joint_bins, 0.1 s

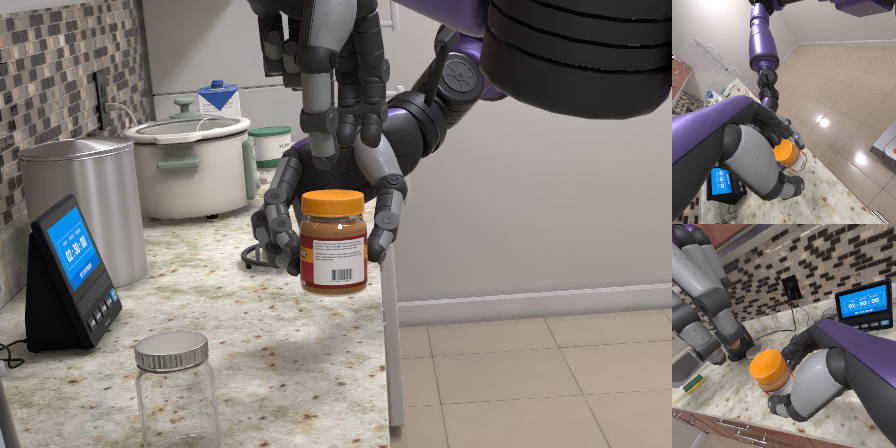R joints -42 120 31 120 136 1 31, 735 -242 158, 3 84 -55, 100 -3 0, 68, tips 23 36 217, 41 129 219, 11 130 220, -18 76 98, -39 74 89. L joints 105 4 -74 65 117 -82 -41, 713 -149 302, 1 0 -100, 28 96 0, 92, tips 26 -23 218, 41 -141 219, 11 -141 219, -17 -71 114, -37 -69 101. Torso joints 417. Camera 677 1038 476, 4 -97 -22, -100 -2 -8

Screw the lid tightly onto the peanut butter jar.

121 116 136 123 123 119 124 80 128 128 128 128 128 128 128 128 128 128 128 128 128 128 128 129 131 129 131 129 127 130 140 128 128 128 128 128 128 128 128 128 128 129 129 128 129 129 128
